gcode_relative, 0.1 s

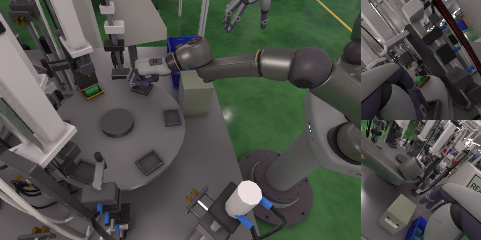R 506 0 374, 0 0 -100, 90 44 0, 106, tips 16 -12 136, 28 115 137, 6 116 138, -18 116 134. L 820 240 213, 41 19 -89, -81 -38 -45, 0, tips 23 -48 88, 22 -47 134, 6 -36 98, -11 -31 88. Camera 543 728 741, 13 -59 -80, -96 -28 5

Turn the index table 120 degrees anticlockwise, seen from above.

T1 G91 G1 X0.0 Y0.1 Z0.0
T2 G91 G1 X-9.0 Y0.1 Z8.1
